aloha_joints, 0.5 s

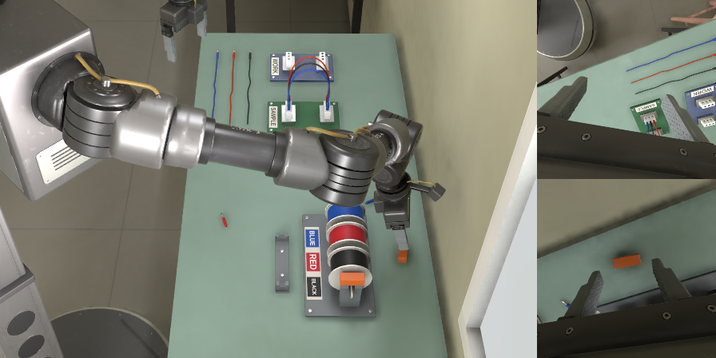R joints 70 48 -98 68 -59 -18 -20, 569 -508 83, 16 -20 -97, -78 -63 0, 66. L joints 98 15 -112 96 -69 6 93, 522 123 241, 0 0 -100, 98 21 0, 100. Torso joints 856. Base. Camera -338 -1051 1358, 47 49 -74, 72 -69 0
[1.714, 0.264, -1.951, 1.680, -1.211, 0.103, 1.620, 0.91, 1.223, 0.844, -1.703, 1.193, -1.032, -0.319, -0.346, 0.60, 0.856, 0.000, 0.000, 0.000]

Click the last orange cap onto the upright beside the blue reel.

[1.714, 0.264, -1.952, 1.678, -1.211, 0.103, 1.619, 0.91, 1.154, 0.780, -1.717, 1.063, -0.951, -0.297, -0.395, 0.60, 0.856, 0.000, 0.000, 0.000]
